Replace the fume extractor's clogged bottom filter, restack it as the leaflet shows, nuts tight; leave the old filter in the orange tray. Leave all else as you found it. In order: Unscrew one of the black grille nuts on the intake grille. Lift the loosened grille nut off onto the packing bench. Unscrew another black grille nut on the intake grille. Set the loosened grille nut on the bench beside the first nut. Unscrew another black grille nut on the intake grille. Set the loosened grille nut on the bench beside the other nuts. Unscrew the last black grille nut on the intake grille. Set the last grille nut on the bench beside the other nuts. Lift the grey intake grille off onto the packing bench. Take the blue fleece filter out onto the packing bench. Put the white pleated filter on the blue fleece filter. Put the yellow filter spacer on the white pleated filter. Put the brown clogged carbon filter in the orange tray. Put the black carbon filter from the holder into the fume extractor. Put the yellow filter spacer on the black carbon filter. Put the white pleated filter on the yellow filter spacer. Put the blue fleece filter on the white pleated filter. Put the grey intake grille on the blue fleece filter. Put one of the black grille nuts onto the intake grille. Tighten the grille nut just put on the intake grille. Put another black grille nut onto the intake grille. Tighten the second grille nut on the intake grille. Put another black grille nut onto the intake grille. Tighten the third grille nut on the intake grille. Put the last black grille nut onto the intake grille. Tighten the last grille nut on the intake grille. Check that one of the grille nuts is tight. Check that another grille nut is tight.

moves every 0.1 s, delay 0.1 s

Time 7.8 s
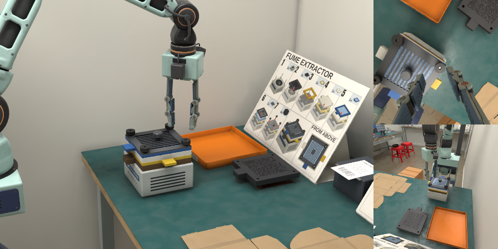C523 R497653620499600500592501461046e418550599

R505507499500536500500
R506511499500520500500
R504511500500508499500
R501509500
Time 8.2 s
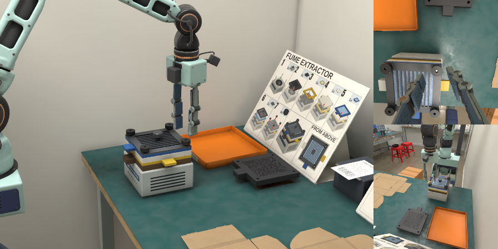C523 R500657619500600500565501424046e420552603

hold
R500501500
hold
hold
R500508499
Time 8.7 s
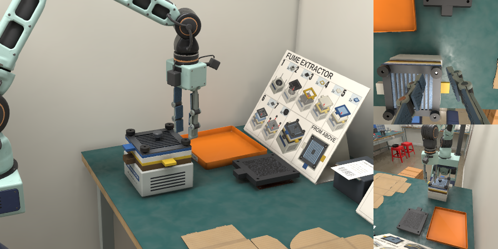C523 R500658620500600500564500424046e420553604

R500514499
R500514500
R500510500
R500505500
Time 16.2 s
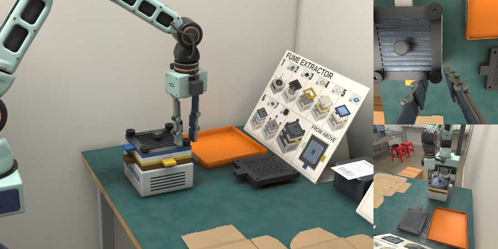C523 R500664619500600500584500554035e426552596

R500500500500555501500
R500500500500555501500
R500500500500554500500
R500500501500555500500
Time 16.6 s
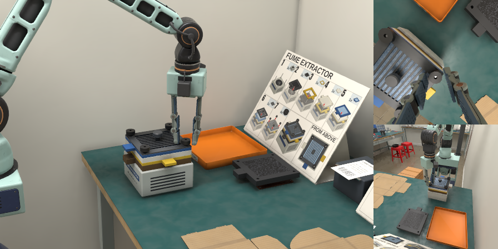C523 R500664619499600500596501473035e424553601

R500500501500547500484
R500500500500508500500
R500500500500467500500
R500500500500449500500
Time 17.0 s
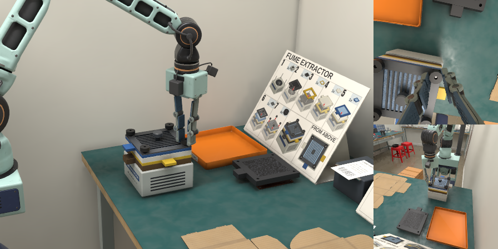C523 R500664619500600501581501441024e422554605

R500500500500445499500
R500500500500445499500
R500500500500444500495
R500500500500445500500
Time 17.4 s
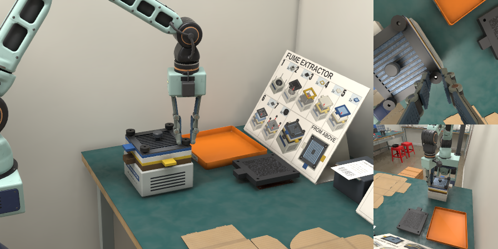C523 R500664619500600500598500521024e424553599

R500500499500446500500
R500500499500445500500
R500500499500445500500
R500500499500445500500
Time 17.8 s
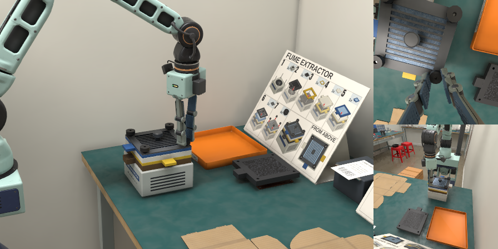C523 R500664619500600500550500586024e426552594

R500500499500445500500
R500500499500446500500
R500500499500445500500
R500500499500445500500
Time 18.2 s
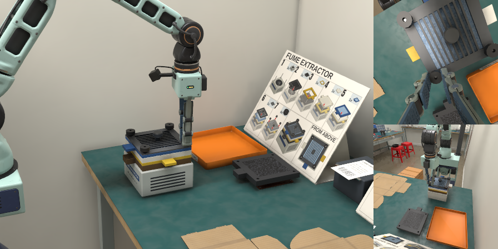C523 R500664619500600500469500595023e428552589

R500500499500445500500
R500500499500445500500
R500501499500445500500
R500501499500444500500
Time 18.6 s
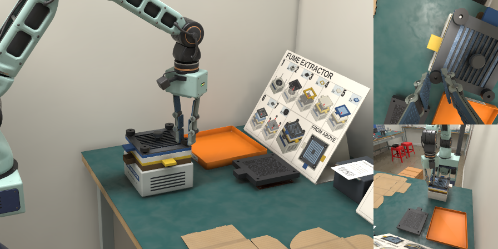C523 R500663619500600500409500541024e430552585

R500501499500445500500
R500501499500445500500
R500501499500446500500
R500501499500445501500
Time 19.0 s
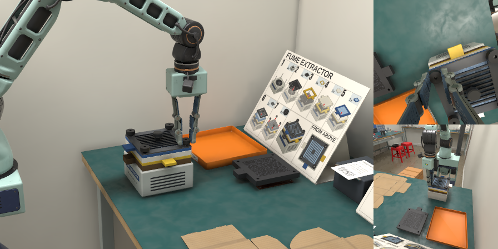C523 R500663620500600500408500460024e433553580

R500501499500445501500
R499501499500445500500
R499501499500445500500
R499501498500445501500
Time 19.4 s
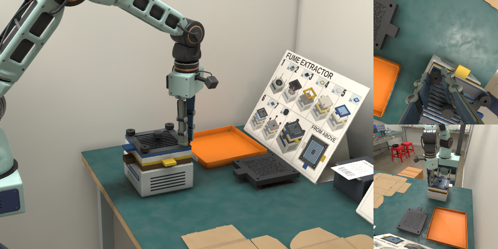C523 R500663620500600500469500405024e435554574

R499502498500449501500
R499502498500468501500
R499502498500490501500
hold
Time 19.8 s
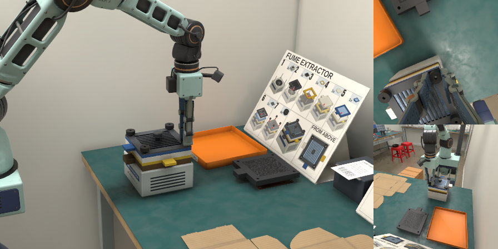C523 R500663620500600500528500404023e438555570

hold
R500500500500500500500
hold
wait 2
R500501499500524501511
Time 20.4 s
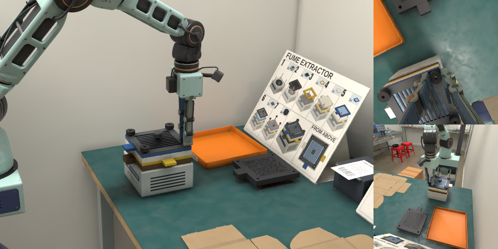C523 R500663620500600500529500404023e438556570

R499501498500548501500
R499501498500555500500
R499501499499555500500
R499501499499555500500
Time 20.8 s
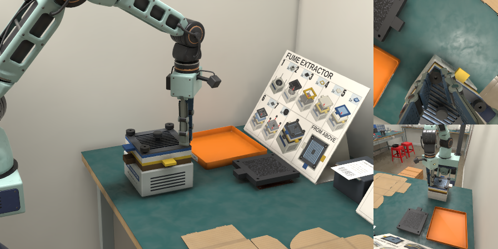C523 R500663620500600501464501407024e436554573

R500501499500556500500
R500500500500555500500
R500499501500554501500
R500499501500555500500
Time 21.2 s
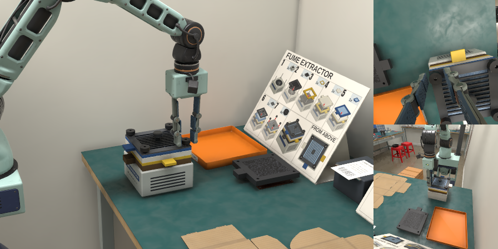C523 R500664619500600501406500465035e433553578

R500500500499555500500
R499500500500556500500
R500500501500554500500
R500500500500554500500
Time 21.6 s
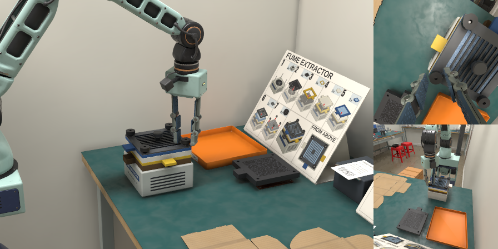C523 R500664619500600500411500546035e431552584

R501500500500555500500
R500499500500556500500
R500499501500554500500
R500500501500554500500
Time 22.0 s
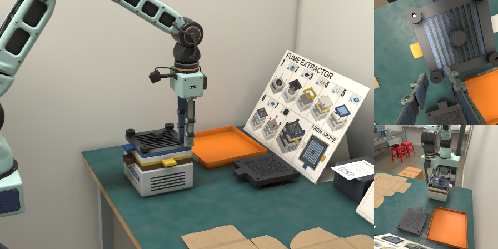C523 R500663619500600500476500597035e428552589

R500501500500555501500
R500500500500554501500
R500500500500555500500
R500500500500554500500
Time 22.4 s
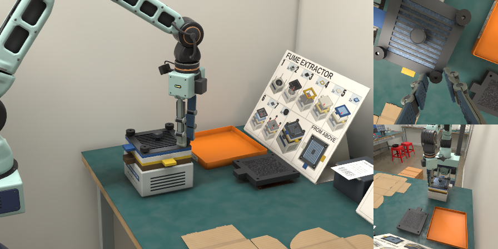C523 R500663619499600500556500583035e427552593

R500500500500554500500
R500500500500555500500
R500500500500555500500
R500500501500555501500
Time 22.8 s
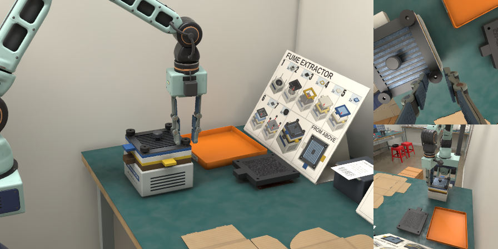C523 R500664619500600501599500514035e424552598

R500500501500554501500
R500500500499555500500
R500500500499548500484
R500500500500509500500
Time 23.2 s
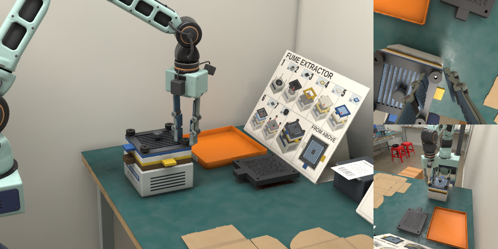C523 R500664619500600500578500437035e422554604

R500500500500467500500
R500500499500448500500
R500500500500445500500
R500500500500444500500
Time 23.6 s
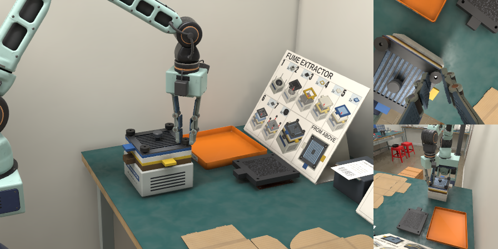C523 R500664619500600500598500478024e423554602

R500500500501444500500
R500500499501445500500
R500500499500446500500
R500500499500445500500
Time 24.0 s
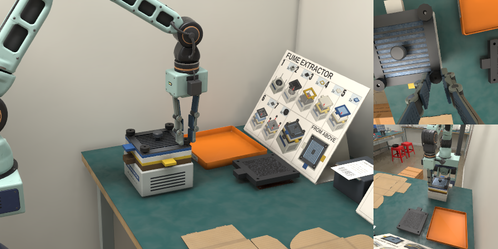C523 R500664619500600500581500559023e425552597

R500500499500446500500
R500500499500445500500
R500500499500445500500
R500500499500445500500
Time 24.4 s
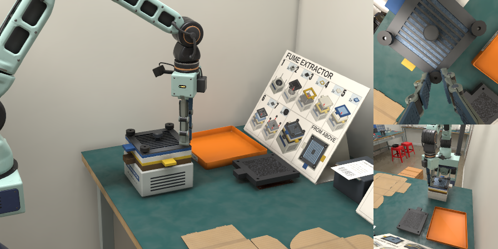C523 R500663619500600500510500599023e427552592

R500500499501446500500
R500500499501446500500
R500501499500445500500
R500501499500445500500
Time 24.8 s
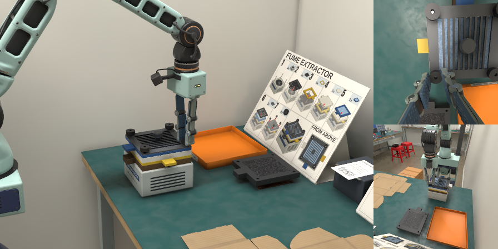C523 R500663619500600500433500574024e429552587

R500501499500446500500
R500501499500445500500
R500501499500446500500
R500501499500445500500
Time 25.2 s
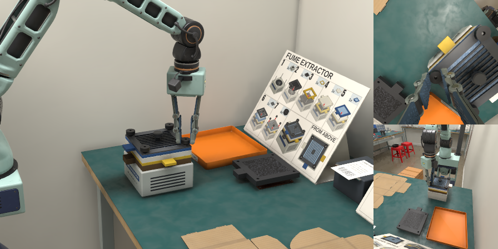C523 R500663620500600500400500500023e431552582

R500501499500445500500
R500501499500445500500
R500501499500445500500
R500501499500446500500
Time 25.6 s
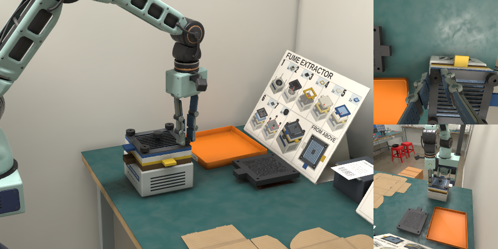C523 R500663620500600500434500425023e434553577

R500502498500446500500
R499502498500446500500
R499502498500449501500
R499502498500468501500
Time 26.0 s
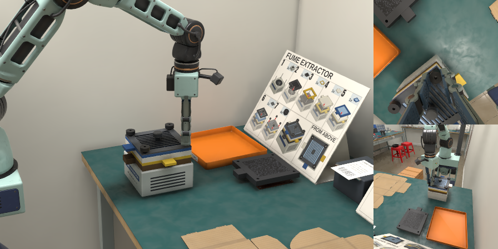C523 R500663620500600500509500400023e437555572

R499502498500489500500
hold
hold
R500500500500500500500
hold
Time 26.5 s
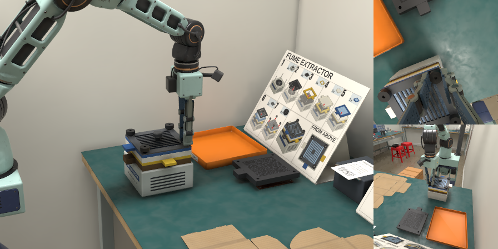C523 R500663620501600501528500404023e438555570

hold
hold
R500501499500524501511
R500501498500547501500
R500501499499554500500
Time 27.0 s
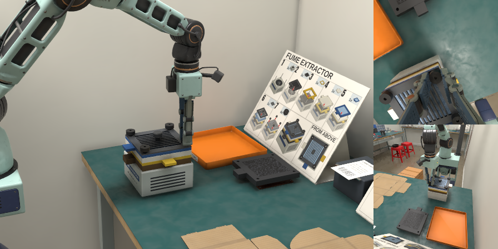C523 R500663620500600501514501401027e437555571

R499500500499555500500
R500500501500555500500
R500500501500554500500
R500500500500555500500
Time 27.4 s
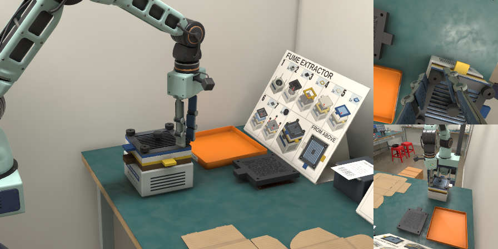C523 R500663619500600500436500423035e434553576

R500499500499554500500
R500499500499554500500
R500500501500555500500
R500500500500554500500
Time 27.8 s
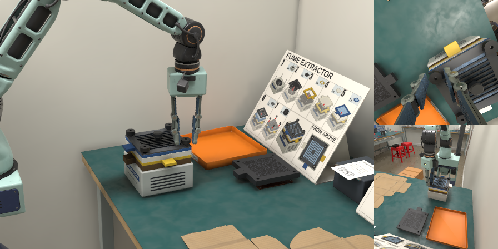C523 R500663619500600500400500496035e432552582

R500500500500555500500
R500500501500555500500
R500500500500555500500
R501499500500554500500
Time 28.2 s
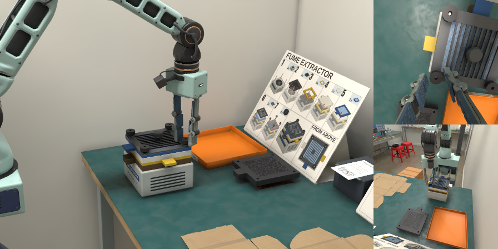C523 R500663619500600501430499572035e430552586

R500499500500555500500
R500500500500555500500
R500500500500554500500
R500500500500554501500
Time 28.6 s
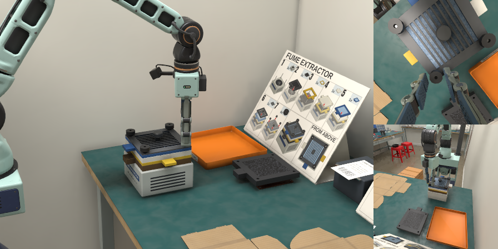C523 R500663619500600501507499600035e427552591

R500500500500555501500
R500500501500555500500
R500500501499554500500
R500500500500555500500
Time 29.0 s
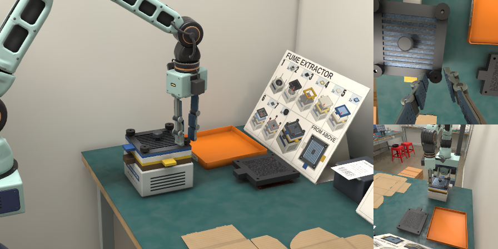C523 R500663619500600501578500562035e425552596

R500500500500555500500
R499500500500555500500
R500500501500555500500
R500500500500555501500
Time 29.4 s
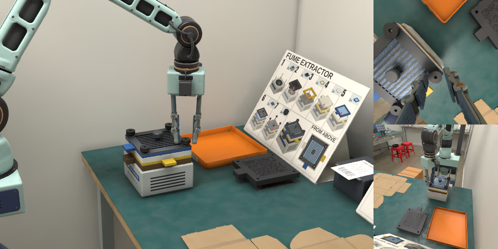C523 R500663619500600500599500483035e423553601

R500500500500546501484
R500500500500508500500
R500500500500466499500
R500500500500448500500
